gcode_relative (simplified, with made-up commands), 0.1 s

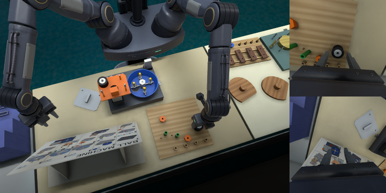R 455 -502 184, 0 0 -100, -49 87 0, 41. L 619 132 58, 0 0 -100, 1 100 0, 59. Base. Camera 781 -185 913, -40 11 -91, 27 96 0

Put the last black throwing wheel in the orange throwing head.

T2 G91 G1 X-0.4 Y-0.6 Z-8.3
